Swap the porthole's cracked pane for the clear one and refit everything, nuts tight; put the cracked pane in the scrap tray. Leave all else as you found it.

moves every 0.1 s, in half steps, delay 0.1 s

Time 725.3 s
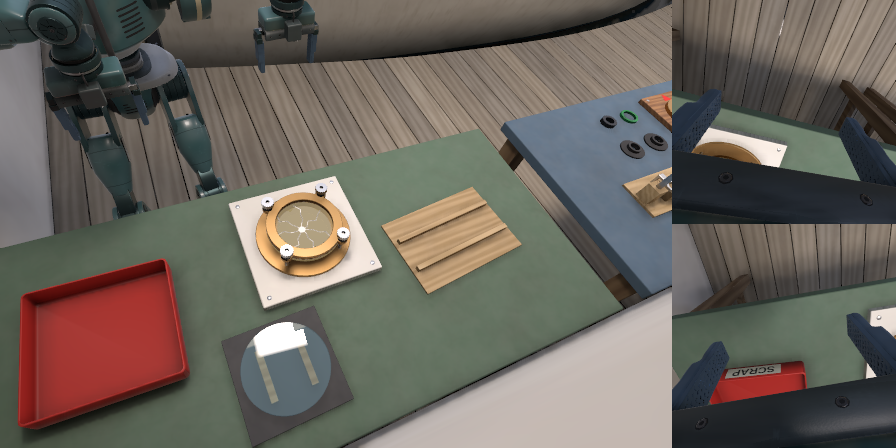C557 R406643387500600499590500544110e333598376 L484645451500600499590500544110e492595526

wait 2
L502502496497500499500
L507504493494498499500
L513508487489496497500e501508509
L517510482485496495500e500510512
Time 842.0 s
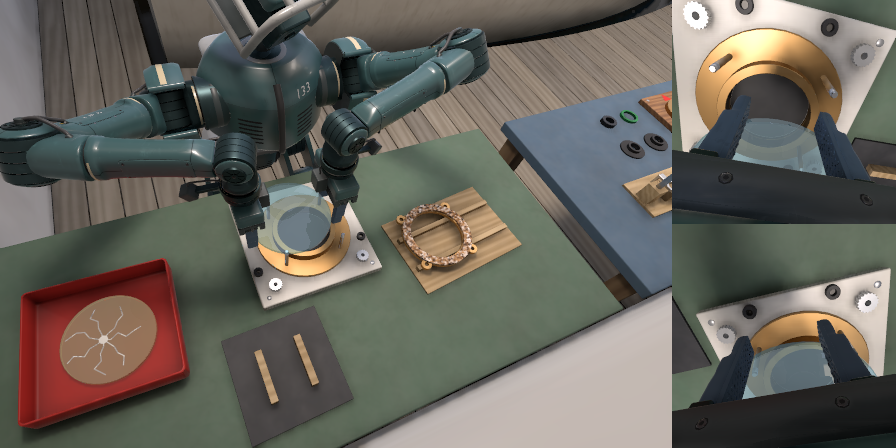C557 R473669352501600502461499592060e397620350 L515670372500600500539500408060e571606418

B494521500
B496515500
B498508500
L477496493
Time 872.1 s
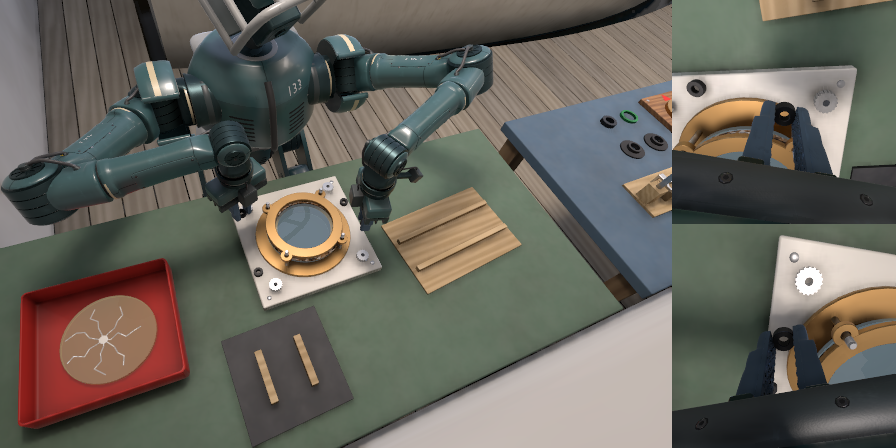C557 R467678368501600501572499569018e397635344 L533677368501600501516500401018e580617425

R553472528501528502500 L447476464500426500500
R544488522500522500500 L458490470500440500500e450466477
R531498516499516498500 L470498479498456501500e445452494
R517502508 L484502489498476501500e458458505
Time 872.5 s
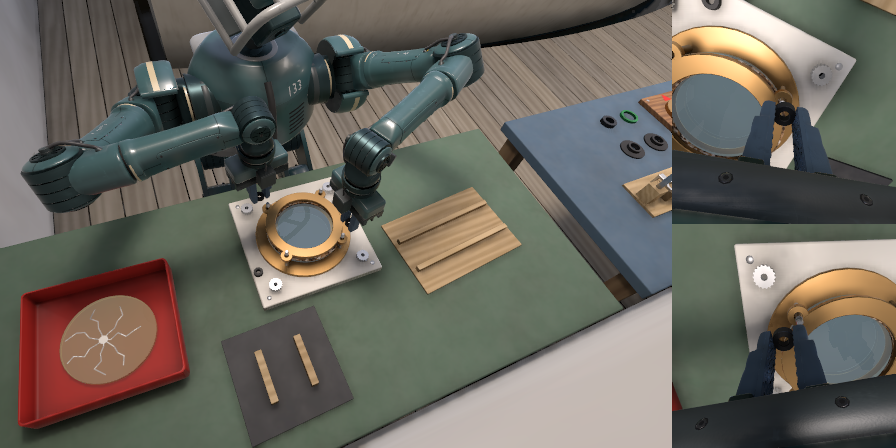C557 R477670373500600501584500555018e409626345 L523671361502600501561500421018e569609419

R507504503 L495504496498490501500e480478505
R503504501
hold
hold
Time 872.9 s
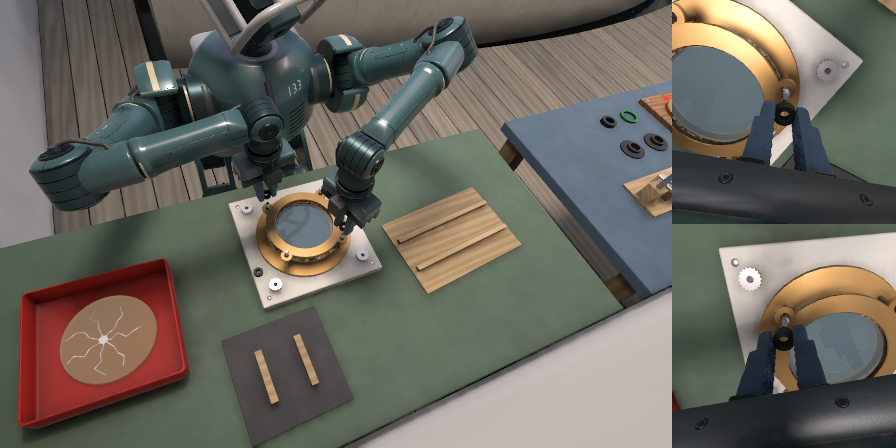C557 R479671374500600500585499552018e411625345 L521671359501600500570500428018e563603419

hold
R500508500 L501508502
R500516500 L501516502
R500524500 L503526501e498500497
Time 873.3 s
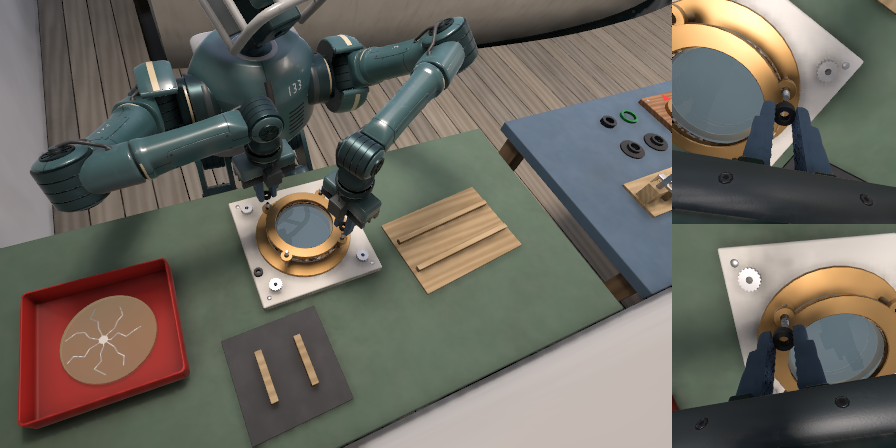C557 R479672375500600500585499552018e411626345 L521672360501600500569500428018e563603419

R503528501 L503530501e495498496
R503528501 L503530501e495500496
R501524502 L500524500e495502496
R500520500 L500520500e495502496
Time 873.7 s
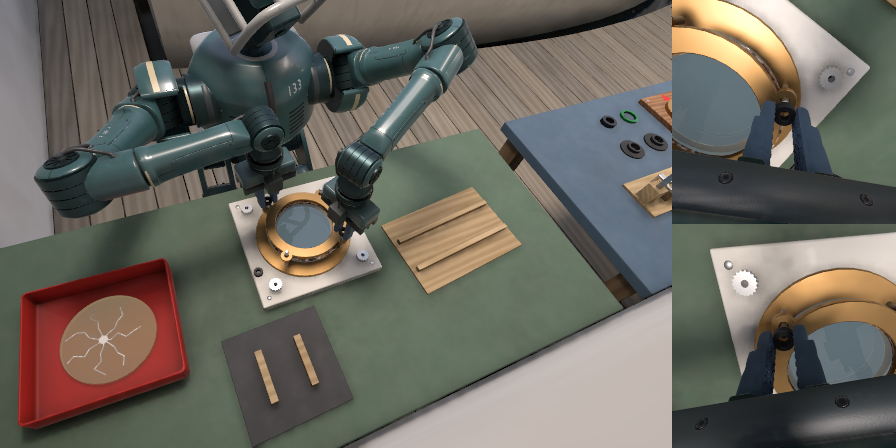C557 R480677375500600500585500552018e412628344 L521678360501600500570500428018e563603419

R500518500 L500518500e495500496
R500514500 L500514500
R500508500500502500500 L500510500
hold
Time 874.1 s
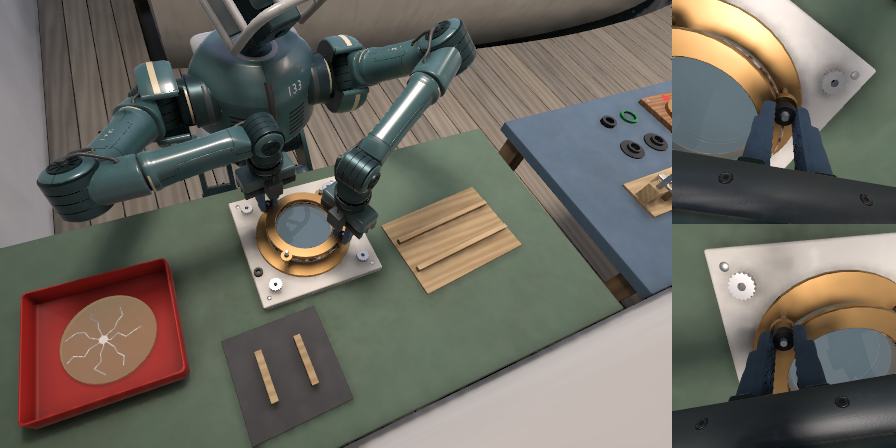C557 R480681375500600500585499552018e412630343 L521681360501600500569500428018e562603418

hold
R500500500
hold
L500500500
R500506500 L500504500
R500508500 L500508500
R500508500 L500508500
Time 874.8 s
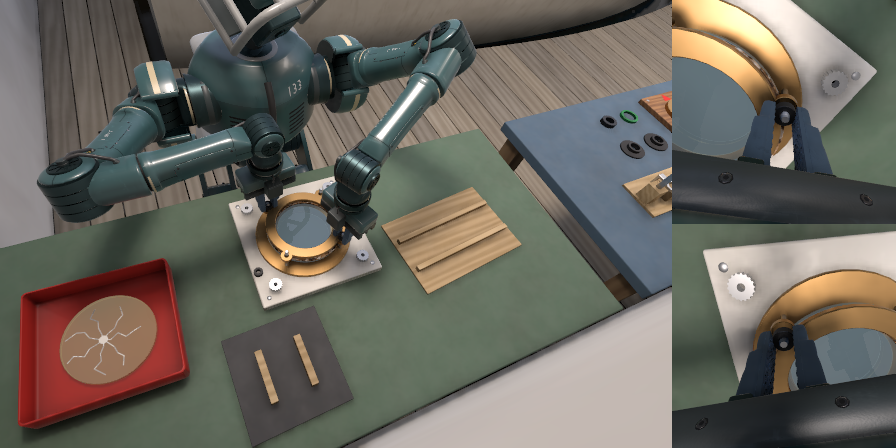C557 R480681375500600500586499551018e412630343 L521682360501600500569500428018e562604418

hold
hold
hold
R500498500500500500520 L500502500500500500520
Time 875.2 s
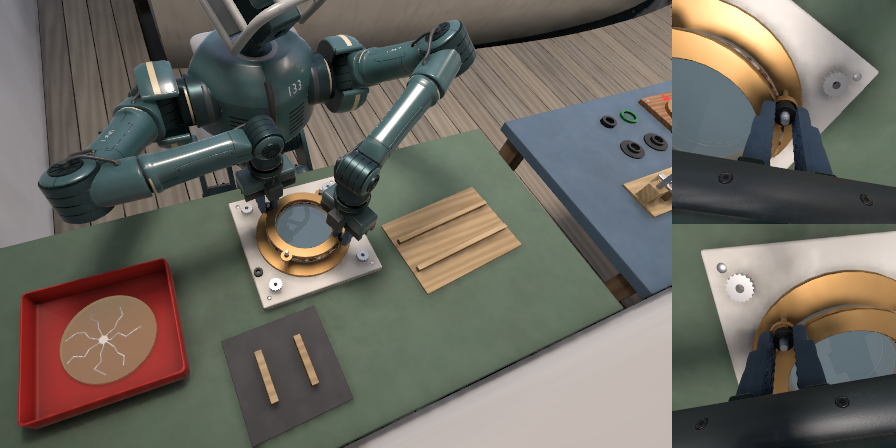C557 R480682375500600500586500551018e412631343 L521683360501600500569500428018e562604417

L500500500
hold
hold
hold
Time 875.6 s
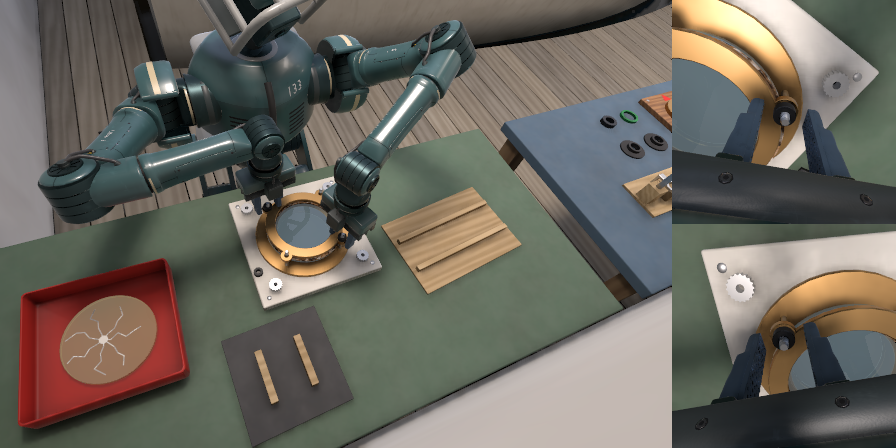C557 R480682375500600500586500551038e412631343 L521683360501600500569500428038e562604417

hold
R500494500 L500496500
R498484501500498500500 L500486500
R492474503500486500500 L506476499500508500500
R483470506500464500500 L514470496500522500500
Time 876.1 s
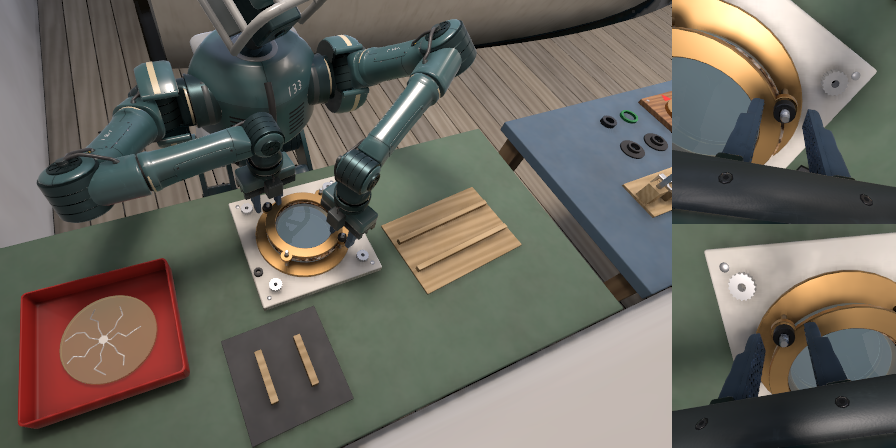C557 R479680375500600500585499553038e412630343 L521681360501600500569500428038e562603418

R471474511500436500500 L529474489502544499500
R456486516500410500500e468514498 L546484483501568497500
R452504518500402500500e467524497 L551504480500576500500
R456520516501408502500e471532495 L548520482500570500500
